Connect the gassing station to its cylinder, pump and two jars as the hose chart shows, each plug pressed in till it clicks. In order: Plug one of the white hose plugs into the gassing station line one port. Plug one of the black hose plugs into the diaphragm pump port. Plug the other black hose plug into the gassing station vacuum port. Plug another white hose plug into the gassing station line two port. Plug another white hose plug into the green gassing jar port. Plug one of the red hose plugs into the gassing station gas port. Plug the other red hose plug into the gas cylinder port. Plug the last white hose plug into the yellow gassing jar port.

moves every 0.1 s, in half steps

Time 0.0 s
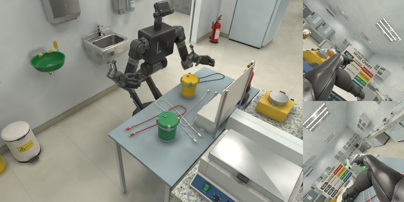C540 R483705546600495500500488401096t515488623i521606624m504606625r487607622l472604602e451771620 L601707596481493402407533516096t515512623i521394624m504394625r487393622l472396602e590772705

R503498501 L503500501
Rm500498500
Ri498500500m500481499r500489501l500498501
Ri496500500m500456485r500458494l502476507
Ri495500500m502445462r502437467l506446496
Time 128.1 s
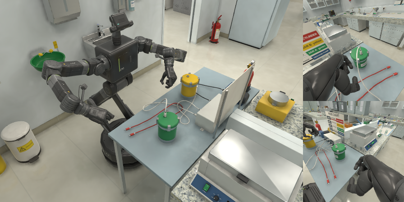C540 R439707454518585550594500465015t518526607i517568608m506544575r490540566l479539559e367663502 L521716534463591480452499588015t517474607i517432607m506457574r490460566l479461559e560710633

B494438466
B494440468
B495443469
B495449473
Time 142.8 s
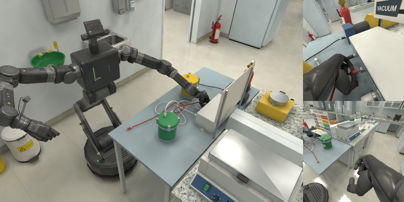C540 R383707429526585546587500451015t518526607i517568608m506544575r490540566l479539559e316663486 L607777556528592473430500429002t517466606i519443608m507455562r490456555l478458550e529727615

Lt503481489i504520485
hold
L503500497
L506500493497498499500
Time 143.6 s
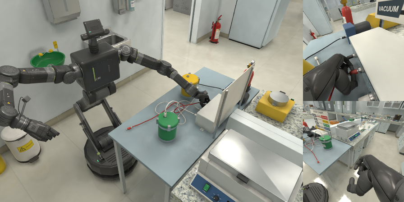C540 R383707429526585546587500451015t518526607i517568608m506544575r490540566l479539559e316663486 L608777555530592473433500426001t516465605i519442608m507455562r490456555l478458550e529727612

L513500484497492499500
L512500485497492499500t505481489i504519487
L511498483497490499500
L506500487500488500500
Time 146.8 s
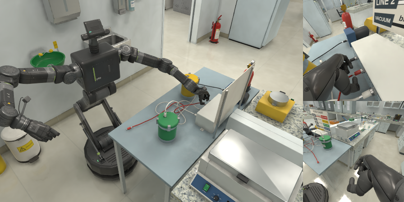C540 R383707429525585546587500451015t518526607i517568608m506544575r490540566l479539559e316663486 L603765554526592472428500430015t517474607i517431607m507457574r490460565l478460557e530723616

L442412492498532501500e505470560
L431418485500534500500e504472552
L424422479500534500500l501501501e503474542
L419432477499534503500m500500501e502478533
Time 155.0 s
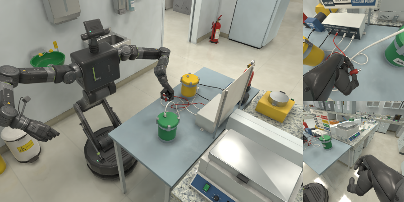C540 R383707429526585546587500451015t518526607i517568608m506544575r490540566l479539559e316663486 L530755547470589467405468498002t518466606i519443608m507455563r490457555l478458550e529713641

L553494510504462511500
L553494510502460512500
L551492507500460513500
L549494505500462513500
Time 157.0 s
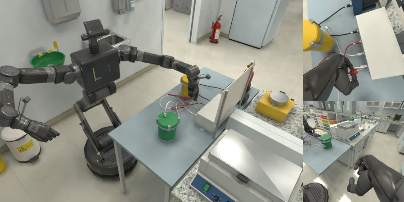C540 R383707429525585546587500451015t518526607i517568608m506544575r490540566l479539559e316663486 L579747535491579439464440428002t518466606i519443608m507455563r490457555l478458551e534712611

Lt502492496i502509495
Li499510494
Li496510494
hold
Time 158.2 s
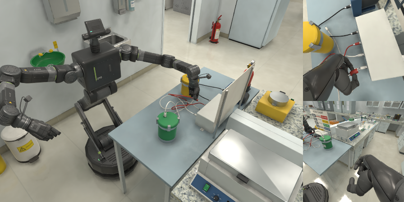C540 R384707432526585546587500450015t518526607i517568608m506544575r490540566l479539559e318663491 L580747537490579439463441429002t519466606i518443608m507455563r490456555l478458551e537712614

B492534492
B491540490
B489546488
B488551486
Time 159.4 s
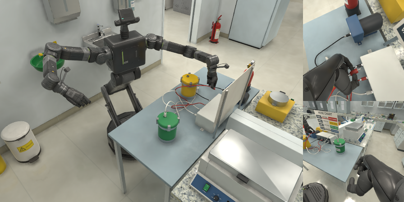C540 R411707492532585542580500440015t518526607i517568608m506544575r490540566l479539559e352663558 L619747571483579441454440434002t520466606i518443608m507455563r490456555l478458551e585712653

Lt499491495i502510494l501500500 B483577480
B483575480
B483574480
B484572481
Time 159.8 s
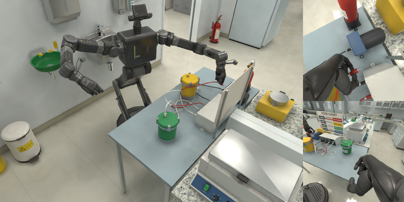C540 R425707518534585540576500435015t518526607i517568608m506544575r490540566l479539559e370663587 L637747584479579442450440437002t519466606i518443608m507455563r490456555l478458551e608712667

B485569482
B486564483
B486561484
B487558485
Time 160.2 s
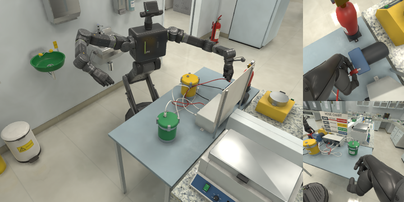C540 R439707539536585538573500431015t518526607i517568608m506544575r490540566l479539559e387663610 L654747594476579443447440439002t519466606i518443608m507455563r490456555l478458551e629712679

B488552486
B489546487
B490541489
B492534491
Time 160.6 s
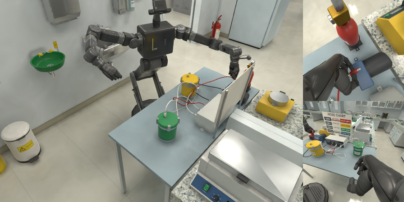C540 R449707554537585537570500429015t518526607i517568608m506544575r490540566l479539559e400663627 L666747602474579444445440441002t519466606i518443608m507455563r490456555l478458551e644712687

B494528493
B495521495
B497514496
hold
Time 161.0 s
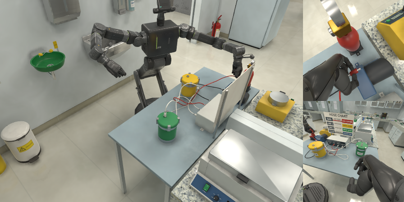C540 R455706561538585536569500428015t518526607i517568608m506544575r490540566l479539559e407663635 L673747605473579444444440442002t519466606i518443608m507455563r490456555l478458551e651712691

hold
hold
hold
hold
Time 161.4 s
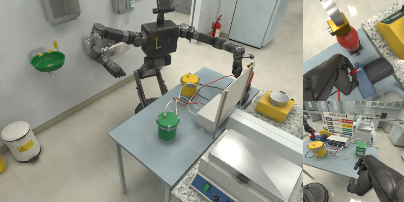C540 R454707560538585537569500427015t518526607i517568608m506544575r490540566l479539559e407663635 L672747604473579445444441442002t519466606i518442608m507455563r490456555l478458551e652712691

hold
hold
hold
hold
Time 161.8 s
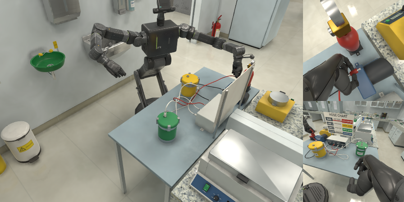C540 R454707561538585536569500428015t518526607i517568608m506544575r490540566l479539559e407663635 L672747605473579444444440442002t519466606i518442608m507455563r490456555l478458551e652712691

hold
hold
hold
hold
L495490521499498498500
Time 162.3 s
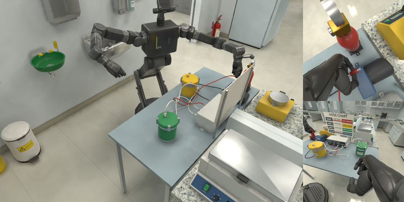C540 R454707561538585536569500427015t518526607i517568608m506544575r490540566l479539559e407663635 L672747605473579445444440442002t519466606i518442608m507455563r490456555l478458551e652712691

L491478544500498496500
L494468564502496493500
L501462572501496491500t500489495i503513493
L511458575501496491500t500487493i503515491
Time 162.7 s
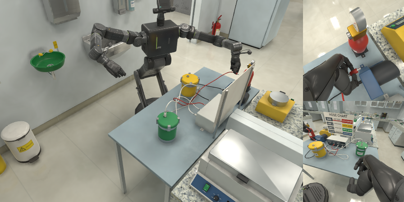C540 R454707561538585537569500428015t518526607i517568608m506544575r490540566l479539559e407663635 L671742615479580444443443441002t519466606i518443608m507455563r490456555l478458551e655711701

L519456574501496491500t500485492i504516490
L528458571501496491500t501483490i504518488
L539458565501496491500t501481488i504519486
L547462551502496493500t500485492i503516490
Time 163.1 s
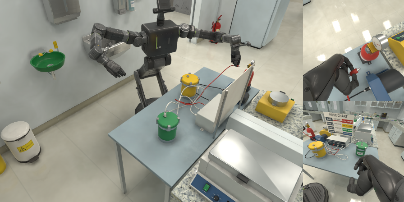C540 R454707561538585536569500427015t518526607i517568608m506544575r490540566l479539559e407663635 L676734629486581444441447439002t518466606i519443608m507455563r490456555l478458551e657707713

L554468536500496494500t500489495i503512493m500500499l500499499
L550486514500498494500t500492496i502510494
L540502498500498496500
L520506490l500500501
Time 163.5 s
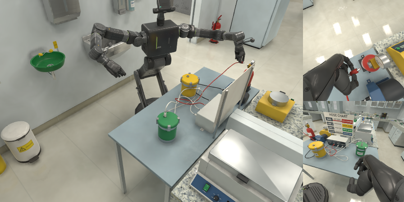C540 R454707561538585536569500427015t518526607i517568608m506544575r490540566l479539559e407663635 L686730633490582443441449437002t518466606i521443608m507455562r490456555l478457550e657705715

L509502495
Lt500489494i499512492m500500501
Lt501491496i499510494
hold
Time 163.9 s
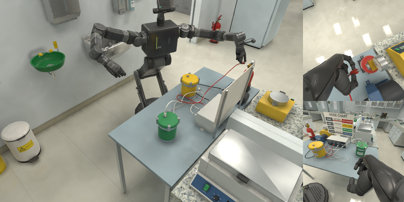C540 R454707561538585536569500428015t518526607i517568608m506544575r490540566l479539559e407663635 L687731632490582444441450437002t516466606i523443608m507455562r490456555l477458551e657706714

Li497510494
hold
hold
hold
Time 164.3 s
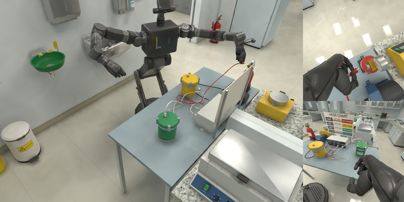C540 R454707561538585536569500428015t518526607i517568608m506544575r490540566l479539559e407663635 L687731632490582444441450437002t517466607i518443608m507455563r490456555l477458551e657706714

L500498500
hold
hold
hold
hold
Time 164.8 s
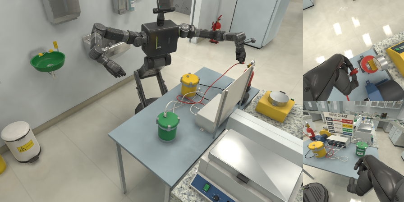C540 R454707561538585536569500427015t518526607i517568608m506544575r490540566l479539559e407663635 L687731632490582444441450437003t518466607i518443608m507455563r490456555l477458551e657706714

hold
hold
hold
hold
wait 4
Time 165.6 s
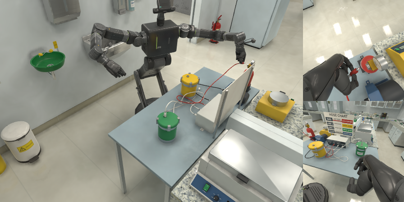C540 R454707561538585536569500427015t518526607i517568608m506544575r490540566l479539559e407663635 L687731632490582444441450437003t518466607i518443608m507455563r490456555l477458551e657706714

hold
hold
hold
hold
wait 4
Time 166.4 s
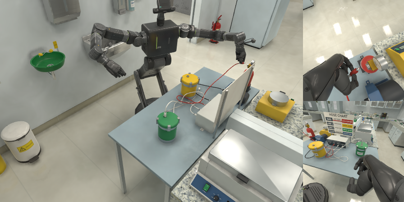C540 R454707561538585536569500427015t518526607i517568608m506544575r490540566l479539559e407663635 L687731632490582444441450437003t518466607i518443608m507455563r490456555l477458551e657706714

L500500500501502502500
L498498501502508510500
L497498503501514521500
L496496506502516527500
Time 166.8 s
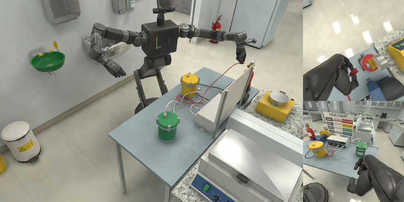C540 R454707561538585536569500427015t518526607i517568608m506544575r490540566l479539559e407663635 L686731632482581445441446440003t518466607i518443608m507455563r490456555l477458551e657705713

L495498508502516527500
L491498510503516525500
L491498510502516523500t502490495i502510495
L491498510503514520500
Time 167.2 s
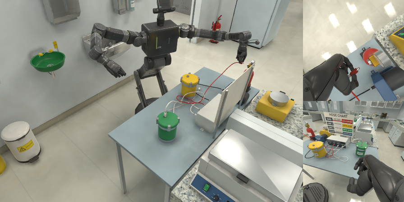C540 R454707561538585536569500427015t518526607i517568608m506544575r490540566l479539559e407663635 L683730634462577449445437445003t518466607i518443608m507455563r490456555l477458551e657705712

L491498510502512518500e500492496
L491498510501510515500e501492502
L493498511500508513500e501490504
L495500508501506508500e501492504
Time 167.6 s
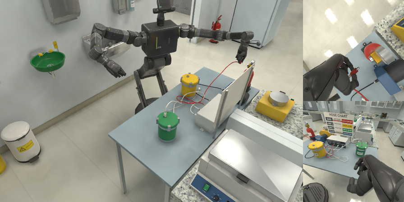C540 R454707561538585536569500427015t518526607i517568608m506544575r490540566l479539559e407663635 L681730636450573452449431449003t518466606i519443608m507455563r490456555l477458551e657704711

Le501492504
L499500503501502502500
hold
hold
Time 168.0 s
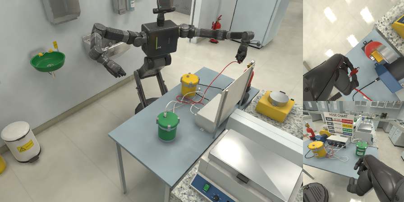C540 R454707561538585536569500427015t518526607i517568608m506544575r490540566l479539559e407663635 L681730636448572454449430449003t518466606i519443608m507455563r490456555l477458551e657703712

hold
hold
hold
hold
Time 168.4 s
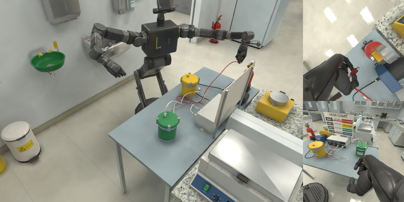C540 R454707561538585536569500427015t518526607i517568608m506544575r490540566l479539559e407663635 L681730636448572454449430449003t518466606i519443608m507455563r490456555l477458551e657703712

hold
hold
hold
hold
hold
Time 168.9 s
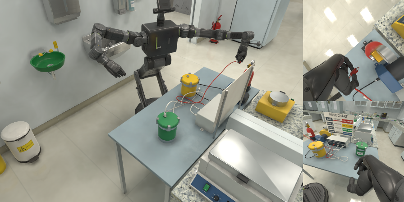C540 R454707561538585536569500427015t518526607i517568608m506544575r490540566l479539559e407663635 L681730636448572454449430449003t518466606i519443608m507455563r490456555l477458551e657703712

hold
hold
hold
hold
hold
